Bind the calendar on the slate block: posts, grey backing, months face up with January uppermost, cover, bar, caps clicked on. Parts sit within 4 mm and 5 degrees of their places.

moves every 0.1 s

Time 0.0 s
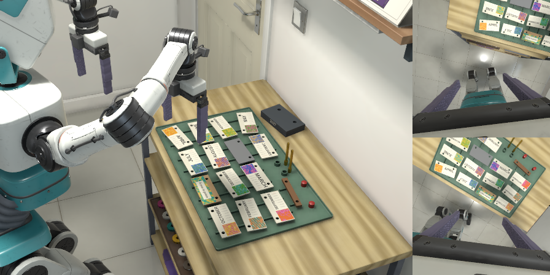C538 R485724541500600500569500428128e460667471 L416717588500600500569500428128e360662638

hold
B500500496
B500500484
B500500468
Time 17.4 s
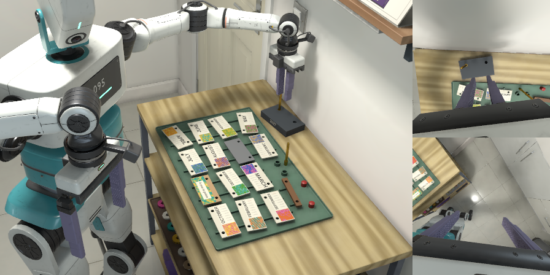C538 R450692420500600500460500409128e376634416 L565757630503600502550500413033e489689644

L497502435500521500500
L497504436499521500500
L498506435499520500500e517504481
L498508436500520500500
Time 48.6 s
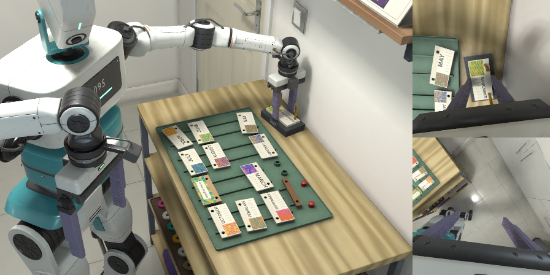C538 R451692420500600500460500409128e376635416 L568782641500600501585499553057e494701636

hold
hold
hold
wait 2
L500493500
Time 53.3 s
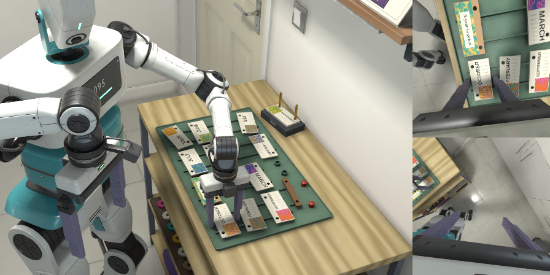C538 R451692420500600500460500409128e376635416 L513788516501600500594499534063e503721591

hold
hold
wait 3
L500494500
L501487502500499501500
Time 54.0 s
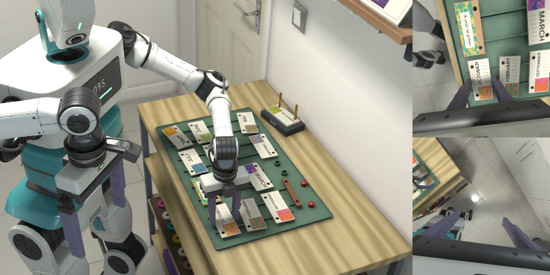C538 R451692420500600500460500409128e376635416 L513787516501600500594499534057e503721591

L505484510500493500500
L509484520500484500500
L515484533500474500500
L520484545500466501500
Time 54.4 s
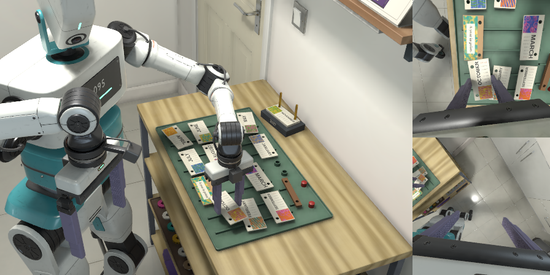C538 R451692420500600500460500409128e376635416 L517780525501600500584499555057e504719599

L523485551500461501500
L524486554500458500500
L525488556500457500500
L525489556501457500500
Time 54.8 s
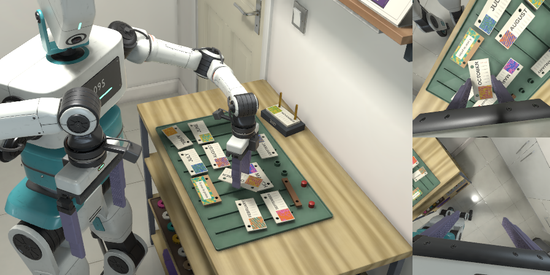C538 R451692420500600500460500409128e376635416 L527774549500600499536501593057e499714619

L526490555501457500500
L525491555501457500500
L525491556500457500500
L526491555500457500500
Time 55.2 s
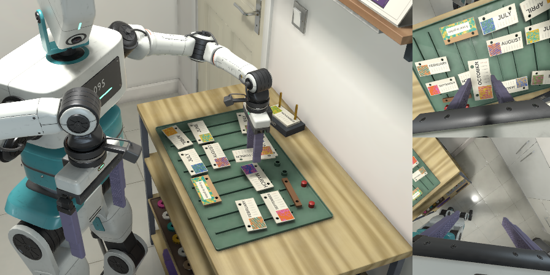C538 R451692420500600500460500409128e376635416 L538769573500600500471500596057e493708634

L526491555500457500500
L525492555501457500500
L525493556501457500500
L526493555501457500500
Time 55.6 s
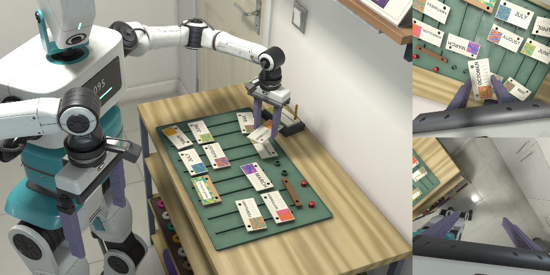C538 R451692420500600500460500409128e376635416 L549766598500600500418500558057e488702642

L526493555501457500500
L525494555501457499500
L525495556501458499500
L525497554500459499500
